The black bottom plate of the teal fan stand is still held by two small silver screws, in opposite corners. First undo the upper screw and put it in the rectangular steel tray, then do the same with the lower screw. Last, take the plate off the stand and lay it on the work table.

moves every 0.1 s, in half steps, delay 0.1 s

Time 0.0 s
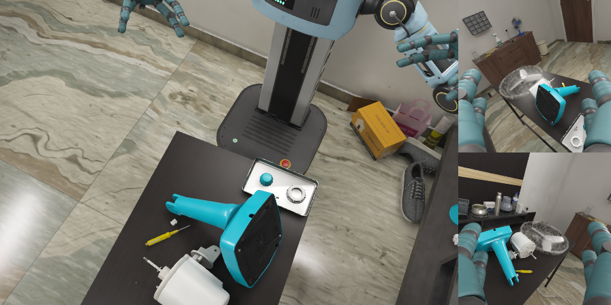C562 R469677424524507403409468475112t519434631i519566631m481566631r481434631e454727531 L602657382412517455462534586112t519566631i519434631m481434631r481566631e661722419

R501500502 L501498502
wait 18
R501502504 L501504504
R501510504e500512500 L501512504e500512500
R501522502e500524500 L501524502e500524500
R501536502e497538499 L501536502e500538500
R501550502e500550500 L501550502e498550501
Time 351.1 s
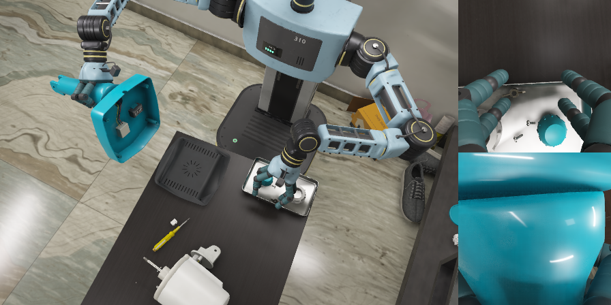C562 R424752415501563422439439449017t519482610i519515608m481510607r481491606e444734530 L543780369468588464412486545056t519536631i519464631m481463631r481536631e636744396

L500458511
L500446511
L501456508
hold
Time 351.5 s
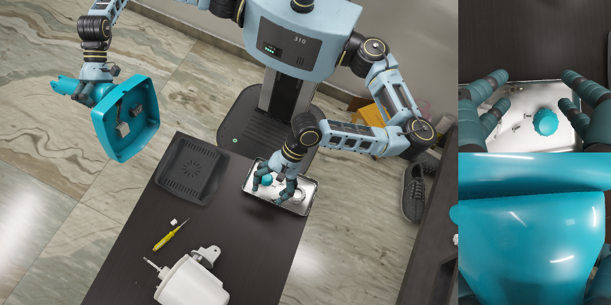C562 R424752415501563422439439449017t519482610i519515608m481510607r481491606e444734530 L542774370468587464412486545056t519536631i519464631m481463631r481536631e635742395

hold
L503496501
hold
hold
R517496489499500498500 L510482503
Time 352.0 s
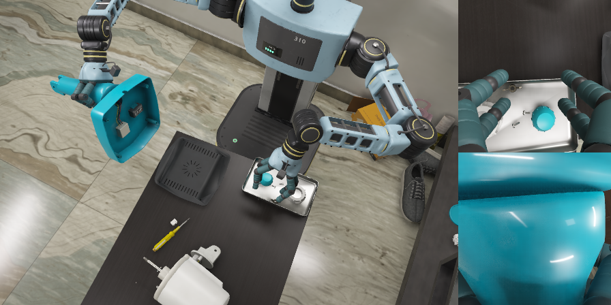C562 R424752415501563422439439449017t519482610i519515608m481510607r481491606e444734530 L542772370468587464412486545056t519536631i519464631m481463631r481536631e635741395

R534494475499500496500 L519464506
R558494454498498494500e496482465 L533440509
R576494439498498494500e496474453 L547422513501500502500
R592494424497498492500 L568414512
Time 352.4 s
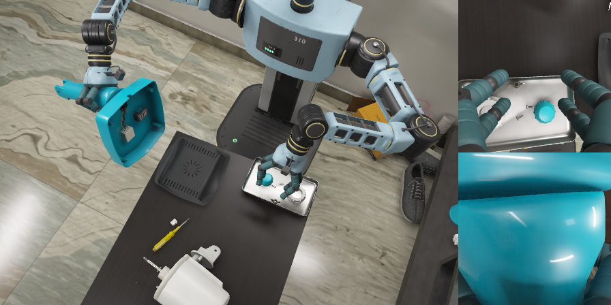C562 R429752410502563422438439450017t519482610i519515608m481510607r481491606e443733527 L545766371468587464412486545056t519536631i519464631m481463631r481536631e636740396

R602494417495496493500 L591416512503500503500
R609492412495496491500 L610424509504500505500
R612494409495496491500 L622434509506500504500
R614494408495496491500 L628440507506500506500
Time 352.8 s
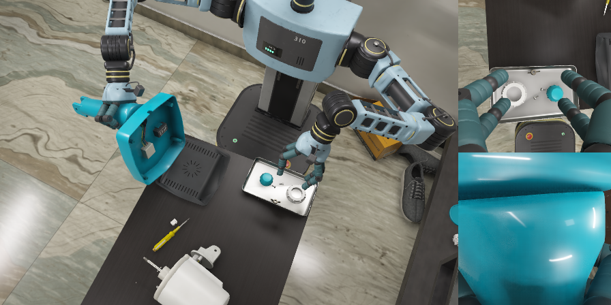C562 R444751397505561421437441450017t519482610i519515608m481509607r481491606e443729518 L559753373466587465412484545056t519536631i519464631m481463631r481536631e646736400

R614496408495496491500 L628446507506502506500
R614500410e522472403 L617450507
R615502412495498493500e529472403 L605456507506500504500
R613504413495498493500e535474402 L587464505
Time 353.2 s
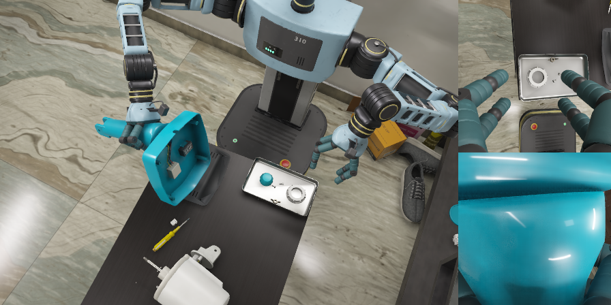C562 R462751382509559420436442450017t519482610i519515608m481509607r481491606e445725503 L578745374463587467413480545056t519536631i519464631m481463631r481536631e661735409

R613506413495496491500e541482400 L567472503
R614508414 L544482503503500501500
R614510414495496493500
R614508414495498493500
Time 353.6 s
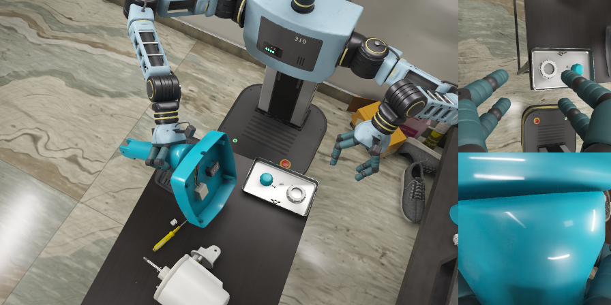C562 R480753367512558419435443450017t519482610i519515608m481509607r481491606e451721488 L588741374462587469413478545056t519536631i519464631m481463631r481536631e667735416

R614510414495498491500
R614510414495498491500
R611514413495498493500
R599526415495498493500
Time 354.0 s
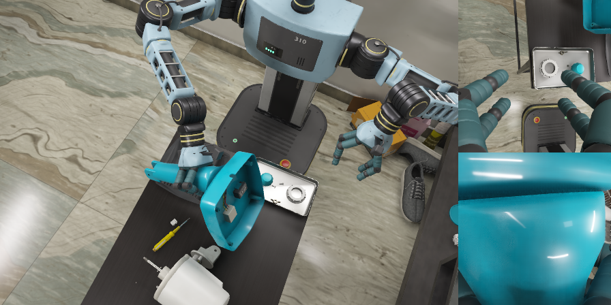C562 R497755353515556418434445450017t519482610i519515608m481509607r481491606e461721472 L589741374462587469413478545056t519536631i519464631m481463631r481536631e668735417

R582540420
R557552433
R532556448
R514554467
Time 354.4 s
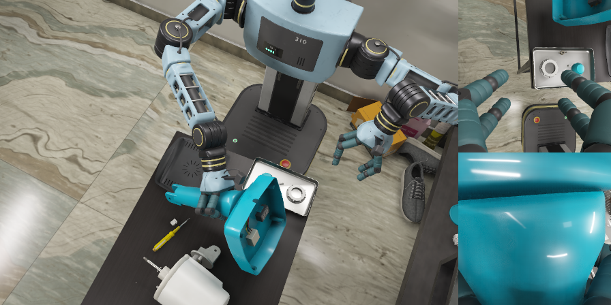C562 R510761340517555418433445450017t519482610i519515608m481509607r481491606e474726459 L589741374462587469413477545056t519536631i519464631m481463631r481536631e668735417

R505546483
R501536496
R500526500
R499516503
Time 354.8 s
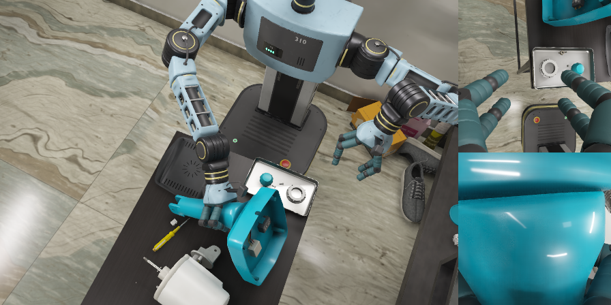C562 R512769336517554418433445450017t519482610i519515608m481509607r481491606e479732455 L589741374461587469413477545056t519536631i519464631m481463631r481536631e668735417

hold
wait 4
L497498503
hold
hold
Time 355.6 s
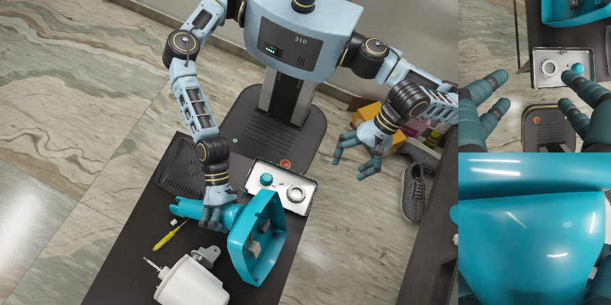C562 R512770336517554418433445450016t519483610i519515608m481509607r481491606e479733455 L589741374461587469413477545056t519536631i519464631m481463631r481536631e668735417

L497498503
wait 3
R499500503t500505496i500486486m500492493r500510490
Rt500502499i500495496m500497498r500504497
Rt500499500i500501500m500501500r500499500
Rt500497500i500503500m500503500r500497500
Rt500495499i500504499m500505499r500495499
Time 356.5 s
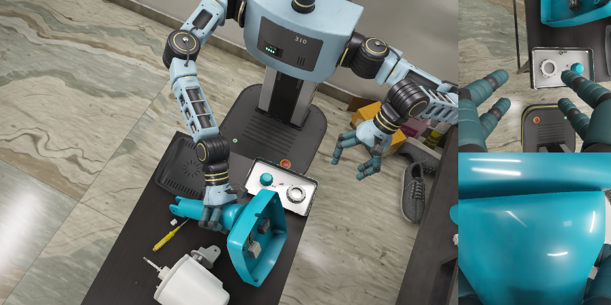C562 R512770336516555418433445450020t519481611i519517609m481511608r481489608e479733455 L588741374461587469413477545056t519536631i519464631m481463631r481536631e667735416

Rt500487504i500514505m500517504r500482504
Rt500474516i500531520m500536519r500463519
Rt500467520i500532522m500547521r500455522
Rt500481514i500521515m500539515r500474517
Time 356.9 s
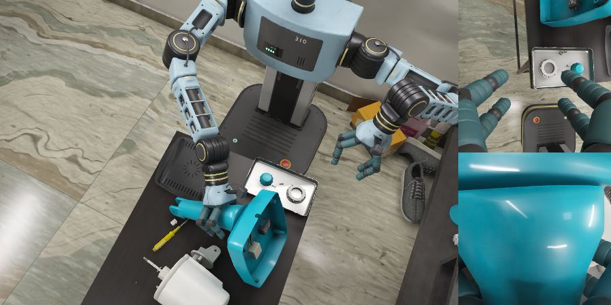C562 R511771336517555418433445450060t519460622i519537622m481534620r481466620e479733455 L588741374461587469413477545056t519536631i519464631m481463631r481536631e667735416

Rt500495505i500507505r500491506
Rt500504501m500507502r500503502
Rt500506501i500488501m500484504r500513502
Rm500479503r500512501
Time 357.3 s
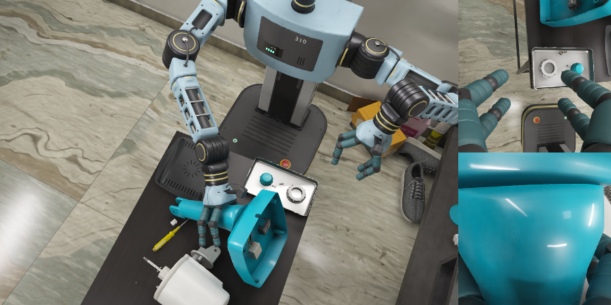C562 R511771336517554418433445450085t519449631i519550631m481564630r481449631e479733455 L588741374461587469413477545056t519536631i519464631m481463631r481536631e667735417

Rm500481501r500510500
Rt500504500i500494500m500491499
Rt500503500m500499499
hold
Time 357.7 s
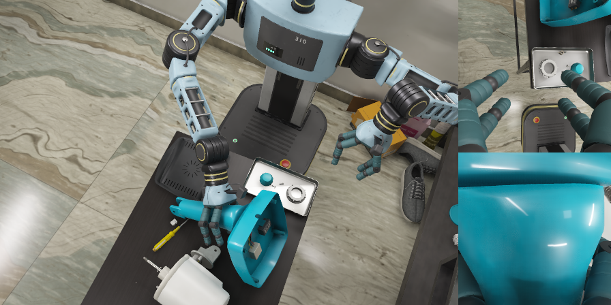C562 R511771336517554418433445450068t519455632i519538632m481545632r481460631e479733455 L588741374461587469413477545056t519536631i519464631m481463631r481536631e667735417

Rt500505500i500495498m500497500r500505500
hold
R500498506i500496497m500495500
R495486523t500500499i500501498m500499500r500500499
R490472544t500498499i500504498m500501499r500497499e461464529
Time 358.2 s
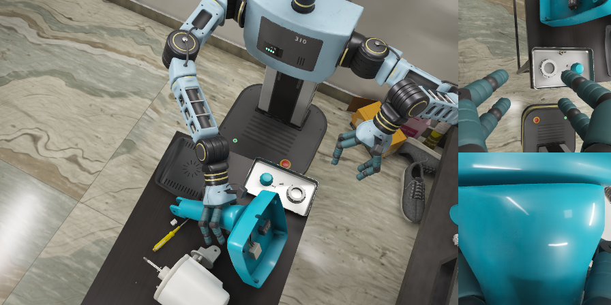C562 R512771337517554418433445450058t519459632i519533630m481542632r481464631e479733455 L588741374461587469413477545056t519536631i519464631m481463631r481536631e667735417

R485454569498500501500t500499500i500503496m500500499r500498496e442446546
R481442590t500492500i500515502m500507499r500487500e431440563
R478432606e427440575
R477428614
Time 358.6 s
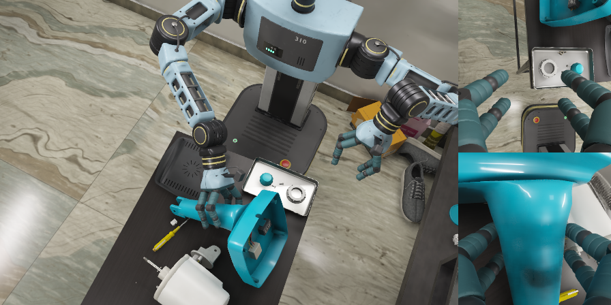C562 R509764347517554417433445451072t519454631i519542629m481545631r481457630e471726461 L588741374461587469413477545056t519536631i519464631m481463631r481536631e668735417

R471428619504500501500m500503500
R461434622507500502500
R449442623512502504500
R438452622515502507500
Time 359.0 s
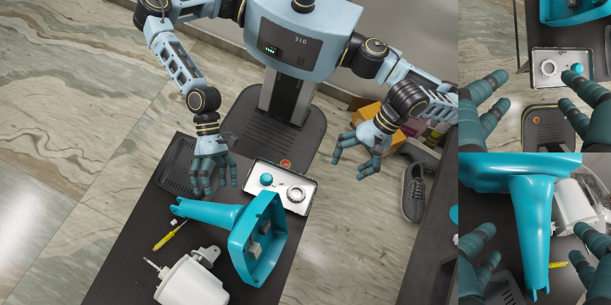C562 R504753365516555418433445450083t519450631i519550631m481549631r481451631e460718475 L588741374461587469413477545056t519536631i519464631m481463631r481536631e668735417

R431460621520504508500
R426464620520504510500e461486603
R424466621522504509500
R424466621522504509500
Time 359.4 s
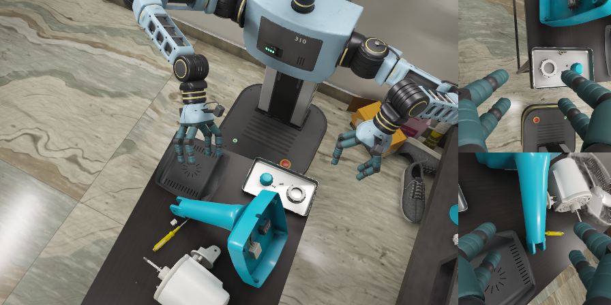C562 R493747384512563423434447447083t519450631i519550631m481550631r481451631e452715492 L588741374461587469413477545056t519536631i519464631m481463631r481536631e668735417

R424466621522504509500
R424466619522504509500
R424466619522504509500
R424466619523504511500
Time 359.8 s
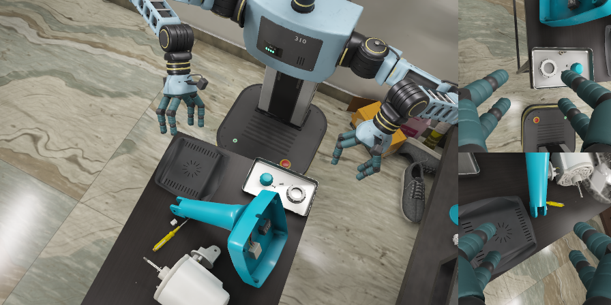C562 R481742402507571430435450443083t519450631i519550631m481550631r481451631e447716508 L588741374461587469413477545056t519536631i519464631m481463631r481536631e668735417

R424466619521504512500e495520580
R426468618520504510500
R431470610520504510500
R438474599520504508500
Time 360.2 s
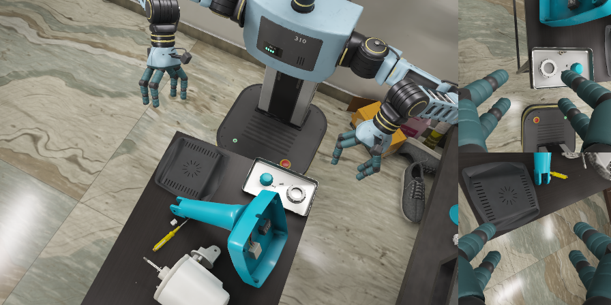C562 R469737421501578438437452439083t519450631i519550631m481550631r481451631e445720522 L588741374461587469413477545056t519536631i519464631m481463631r481536631e668735417

R448478580517504507500
R461480563513504506500
R474488541
R487492524
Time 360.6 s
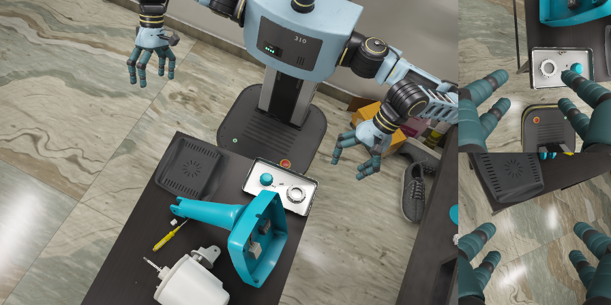C562 R461733433497583444437455437083t519450631i519550631m481550631r481451631e446723529 L588741374461587469413477545056t519536631i519464631m481463631r481536631e667735416

hold
R499498504502500499500
hold
hold
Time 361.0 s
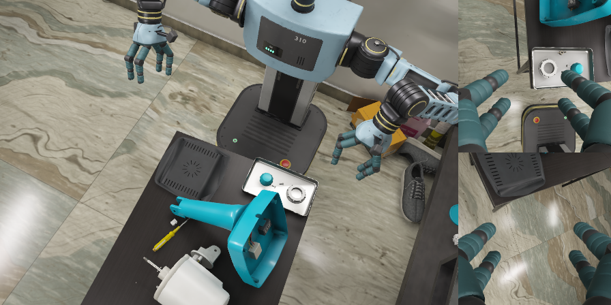C562 R460733435496584445437456436083t519450631i519550631m481550631r481451631e446724530 L588741374462587469413477545056t519536631i519464631m481463631r481536631e667735416

hold
hold
hold
hold
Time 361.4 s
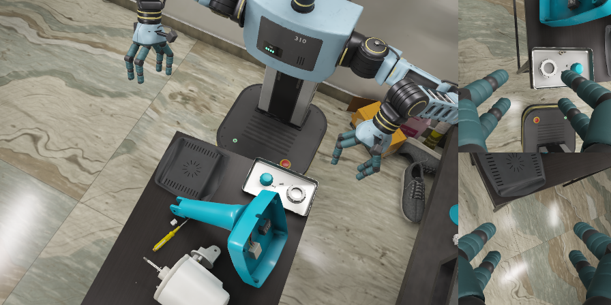C562 R460733435497584446437456436083t519450631i519550631m481550631r481451631e446724530 L588741374462587469413478545056t519536631i519464631m481463631r481536631e667735416

hold
hold
hold
hold
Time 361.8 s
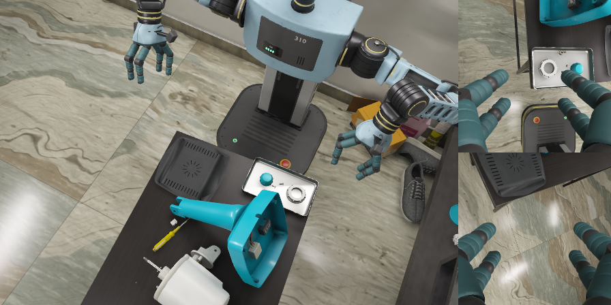C562 R460733435497584446437456436083t519450631i519550631m481550631r481451631e446724530 L588741374462587469413478545056t519536631i519464631m481463631r481536631e667735416

done
